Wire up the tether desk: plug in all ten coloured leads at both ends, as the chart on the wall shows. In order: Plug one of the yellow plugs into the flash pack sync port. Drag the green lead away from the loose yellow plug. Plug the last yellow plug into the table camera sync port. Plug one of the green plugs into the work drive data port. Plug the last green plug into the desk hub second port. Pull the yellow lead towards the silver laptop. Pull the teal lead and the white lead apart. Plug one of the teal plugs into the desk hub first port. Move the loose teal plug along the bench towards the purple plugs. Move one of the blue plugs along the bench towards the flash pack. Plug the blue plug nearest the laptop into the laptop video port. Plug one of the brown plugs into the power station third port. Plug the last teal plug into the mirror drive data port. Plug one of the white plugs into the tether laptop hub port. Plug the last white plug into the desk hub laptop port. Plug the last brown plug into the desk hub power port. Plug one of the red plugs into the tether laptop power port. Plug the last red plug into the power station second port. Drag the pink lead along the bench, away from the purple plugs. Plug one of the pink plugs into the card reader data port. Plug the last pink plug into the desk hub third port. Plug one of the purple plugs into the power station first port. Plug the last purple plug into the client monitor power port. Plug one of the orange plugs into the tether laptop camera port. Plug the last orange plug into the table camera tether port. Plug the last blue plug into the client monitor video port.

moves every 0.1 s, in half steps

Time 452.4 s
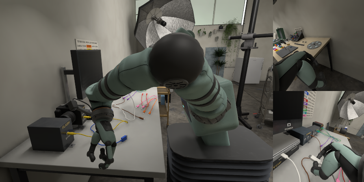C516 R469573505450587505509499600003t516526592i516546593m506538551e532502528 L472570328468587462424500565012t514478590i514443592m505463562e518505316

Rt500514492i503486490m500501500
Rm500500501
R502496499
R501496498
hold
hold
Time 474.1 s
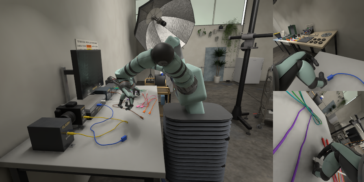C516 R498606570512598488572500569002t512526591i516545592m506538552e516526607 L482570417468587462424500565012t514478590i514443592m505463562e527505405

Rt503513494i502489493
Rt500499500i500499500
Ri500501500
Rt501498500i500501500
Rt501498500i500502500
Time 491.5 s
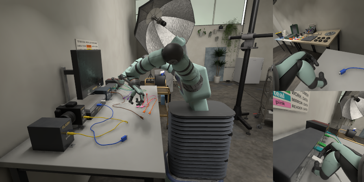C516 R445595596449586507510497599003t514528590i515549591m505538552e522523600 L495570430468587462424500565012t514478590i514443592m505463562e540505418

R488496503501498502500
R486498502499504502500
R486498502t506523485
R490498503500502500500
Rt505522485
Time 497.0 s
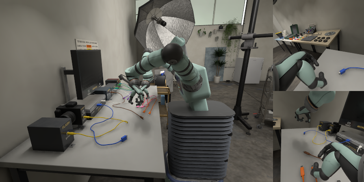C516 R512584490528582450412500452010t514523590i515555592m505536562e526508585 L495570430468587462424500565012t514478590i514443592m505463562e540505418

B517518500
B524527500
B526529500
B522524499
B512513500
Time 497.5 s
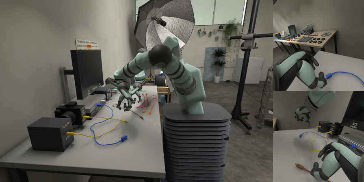C516 R497586476528582450412501452010t514523590i515556592m505536562e514508573 L480572417468587463424500565012t514478590i514443592m505463562e527505407

hold
hold
hold
hold
hold
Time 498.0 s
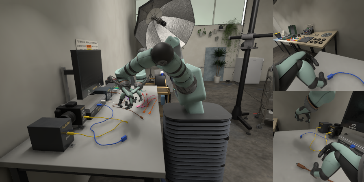C516 R499584478528582450412500452010t514523590i515555592m505536562e513508572 L481570418468587462424500565012t514478590i514443592m505463562e527505406

hold
hold
hold
hold
R506516492t500499501i499501500
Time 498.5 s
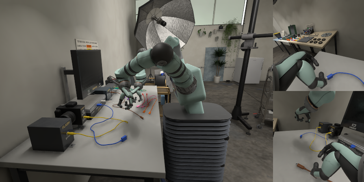C516 R499585478527582450412500452010t514523590i515556592m505536562e513508573 L482570418468587462424500565012t514478590i514443592m505463562e527505406

R511536480
R513538480
R512534484t500499500
R510522489e483542492
R507510494e488530501
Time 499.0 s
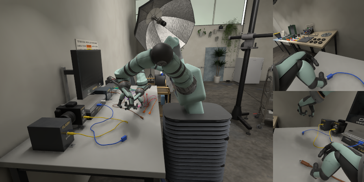C516 R501594473528582450412500452012t514522591i514556592m505536562e507519569 L481570418468587462424500565012t514478590i514443592m505463562e527505406

R504504499
hold
R502498501
hold
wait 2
R506506492
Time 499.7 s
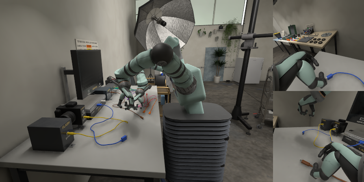C516 R501595472528582450412500452012t514522591i514556592m505536562e507521569 L481570418468587462424500565012t514478590i514443592m505463562e527505406

R512516482
R516524475500498500500
R519528470
R517524473
R515518479
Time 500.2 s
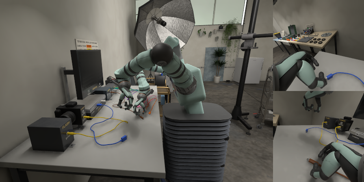C516 R505602465528582450413500451012t514522591i514556592m505536562e505528561 L481570418468587462424500565012t514478590i514443592m505463562e527505406

R510518489
R504518499
R501514502
R501506502
hold
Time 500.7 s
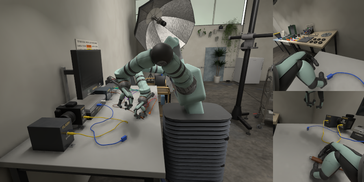C516 R506606464528582450413500451012t514522590i514556591m505536562e504533560 L481570418468587462424500565012t514478590i514443592m505463562e527505406

hold
hold
Rt500505500i500495500
hold
Ri501495500
Ri501495500
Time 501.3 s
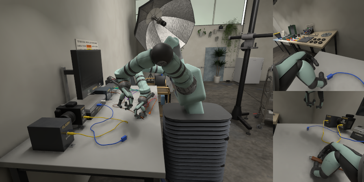C516 R506606464528582450413500451005t515526590i515552592m505536562e504533560 L481570418468587462424500565012t514478590i514443592m505463562e527505406

Ri501495500
Rt499502500i500495500
Rt500498500i500499500
Rt501508496i502491495m500500499
Rt502518490i504483488m500500497
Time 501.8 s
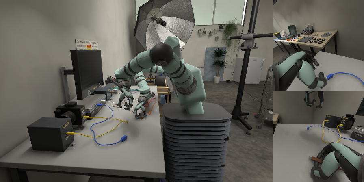C516 R506606464528582450413500451002t515527590i516547591m505536562e504533560 L481570418468587462424500565012t514478590i514443592m505463562e527505406

Rt503523485i504479483
Rt502520488i503482487m500500497
R502498501t502516492i503486491m500500497
Rt501511495i502489494
Rt502513493i503487492m500500497
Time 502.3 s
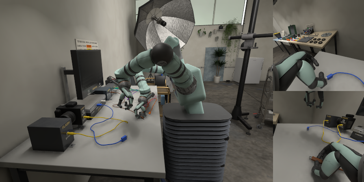C516 R506606464528582450413500451001t515528590i516547591m505537557e504533560 L481570418468587462424500565012t514478590i514443592m505463562e527505406

Rt502515491i503485490
R502492501t502519489i504483488m500500498
R503478503t503521487i505481485m500500498
R499462504498502501500t502517490i504484488m500500498
R496448507498506499500t502513493i503487492m500500498
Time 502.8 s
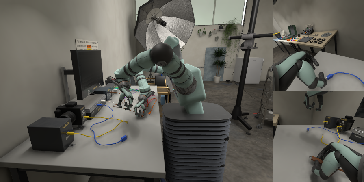C516 R505602464528582449413500452000t515529590i516547591m505537554e505529561 L481570418468587462424500565012t514478590i514443592m505463562e527505406

R489440522498514499500t501510495i502489494m500501498
R477442537498524499500m500501499e513450532
R467450548499530498500t501512494i502488493
R465462553500534500500t502514492i502486491
R465470553500534500500t502517490i502484489
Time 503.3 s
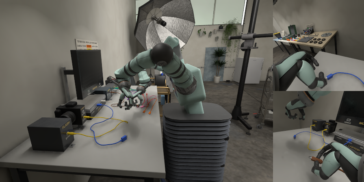C516 R498589474516581443404500473001t515528590i516546592m505538552e508517569 L481570418468587462424500565012t514478590i514443592m505463562e527505406

R464474551500534500500t502519488i503483487
R464474551500536500500t503521486i504481485
R465476553500534500500t504523485i505480483
R465476553501534502500
R464474551501534502500
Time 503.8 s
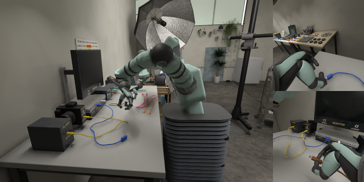C516 R487582488497580440400500506000t515529590i516546592m505538552e511511577 L481570418468587462424500565012t514478590i514443592m505463562e527505406

R464474551500536500500
R464476551500536500500
R465478553500534500500
R467478554501534502500
R471480555502536501500e514480505
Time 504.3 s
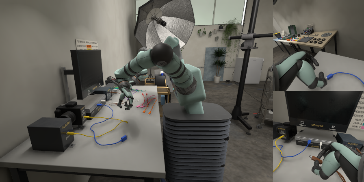C516 R476576503477580444408500538000t515529590i516546592m505538552e515506583 L481570418468587462424500565012t514478590i514443592m505463562e527505406

R473484555502536499500e511482503
R476488556500534500500e508490506
R481494559501534502500
R483498560500536500500
R486498562500536500500
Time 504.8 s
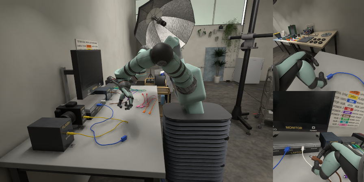C516 R469574519460580455425501567000t515529590i516546592m505538552e518502585 L481570418468587462424500565012t514478590i514443592m505463562e527505406

R490500563502534501500
R490502563502534499500
R490502563500534500500
R490504563500536500500
R490504563502536499500
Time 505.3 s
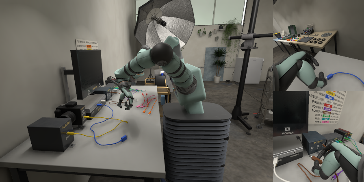C516 R465575537448580470451501587000t515529590i516546592m505538552e520502588 L481570418468587462424500565012t514478590i514443592m505463562e527505406

R490504563502534499500
R491504567501534502500
R490508571501534502500t503521486i505481484
R492514577502534499500t503521485i505480484
R491518583501534498500t503522484i505479483
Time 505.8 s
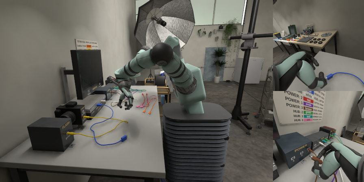C516 R462578557441580489482500598000t515529590i516546592m505538552e520503592 L481570418468587462424500565012t514478590i514443592m505463562e527505406

R493524589499534498500t503520487i505481485
R493532591500532500500t503522485i505479483
R484540585502526499500t503520487i505481485
R466548575502520499500t503522484i505479482
R461546556501512502500
